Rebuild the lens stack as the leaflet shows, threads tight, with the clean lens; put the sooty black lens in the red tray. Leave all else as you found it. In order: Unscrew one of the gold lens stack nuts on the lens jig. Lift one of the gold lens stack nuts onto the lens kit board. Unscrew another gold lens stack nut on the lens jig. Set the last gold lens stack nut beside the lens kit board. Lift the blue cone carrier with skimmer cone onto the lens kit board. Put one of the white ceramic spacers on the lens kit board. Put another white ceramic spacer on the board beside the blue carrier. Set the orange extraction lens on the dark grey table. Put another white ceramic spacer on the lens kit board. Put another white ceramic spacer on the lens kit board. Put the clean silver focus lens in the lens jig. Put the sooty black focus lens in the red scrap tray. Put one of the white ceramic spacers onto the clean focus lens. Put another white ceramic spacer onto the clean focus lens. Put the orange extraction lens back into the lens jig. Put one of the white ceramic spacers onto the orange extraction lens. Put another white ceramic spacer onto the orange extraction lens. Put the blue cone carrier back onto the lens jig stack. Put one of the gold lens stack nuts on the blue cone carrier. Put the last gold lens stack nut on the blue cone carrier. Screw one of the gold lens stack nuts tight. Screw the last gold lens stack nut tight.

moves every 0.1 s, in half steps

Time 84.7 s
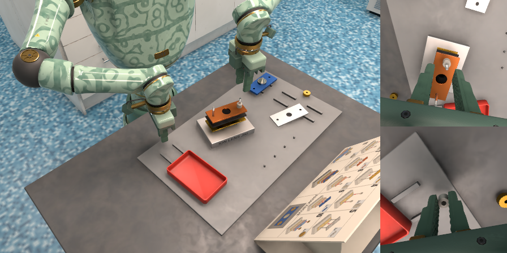C548 R472691404500600500459500591015e402621402 L531661425500600501543501410028e562605490

L491534486
L500512497499502499500
hold
hold
hold
hold
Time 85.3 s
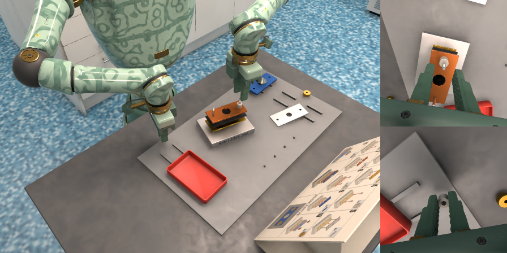C548 R472691404500600500459500591015e402621402 L530666423500600500541500409028e560608489

R500520500500502500500 L500520500500500500497
R503538500 L500540500
R503534500 L500546500
R500514500 L500538500499498501500
L499524501
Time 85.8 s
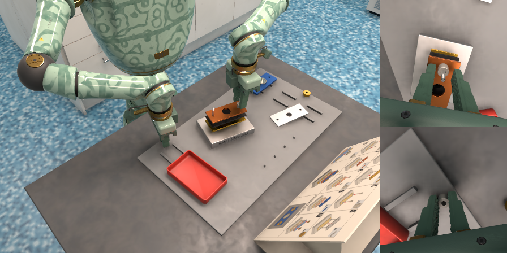C548 R473697404499600500460500592015e403624402 L530674422500600500541500409025e560614489

R499502501 L499510501
L500502500
hold
hold
R499502501500500500511 L499500501499500499487
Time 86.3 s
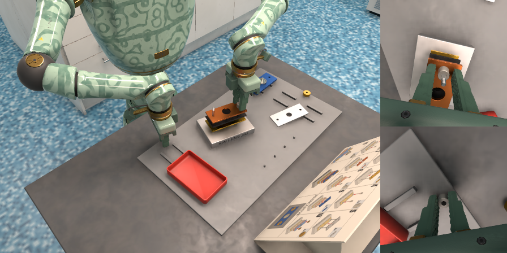C548 R473697404500600500460500592016e403624402 L530676423500600500542500409024e560615489

hold
R500500500
hold
R500486500 L500486500
R499466501 L500462500
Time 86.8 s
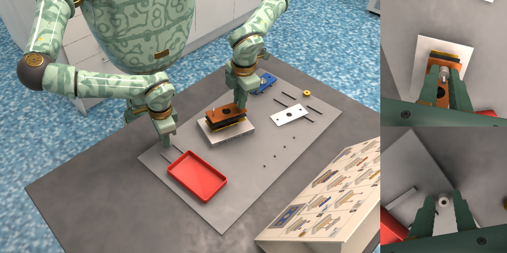C548 R473696404500600500460500592026e403624402 L530675423500600499542499409015e560615489

R510444504 L499442501
R528426511 L500434503
R548418516500500500538 L510450518
R567422520 L529482545
R578428523 L542514563
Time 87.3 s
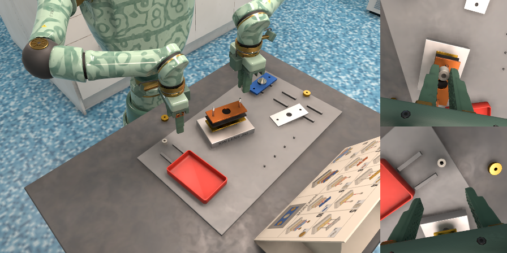C548 R485676407500600500460500592064e411613401 L534663429500600499542499409015e564607493

R585434527 L546538570501502501500
R587442526 L542552566
R591448527500498500500 L538562562
R594458530 L532570550
R598472531 L527578541
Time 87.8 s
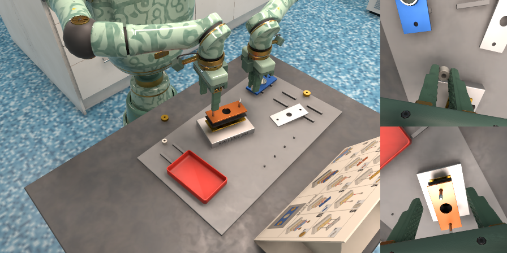C548 R510662414499600500459500591064e435604407 L544680444500600499541500409015e575616509

R582496524 L517574528
R557522516 L507562515
R528530508500500497500 L501538504
L499516501
hold
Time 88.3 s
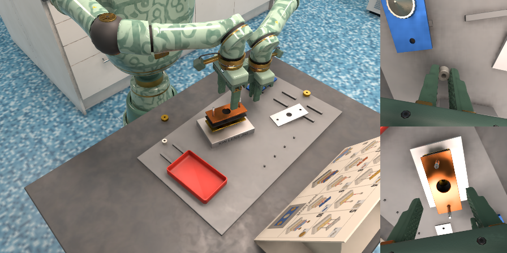C548 R521666417500600500459499591064e449607414 L546691447500600499541500409015e575624513

hold
hold
hold
hold
R500502500
hold
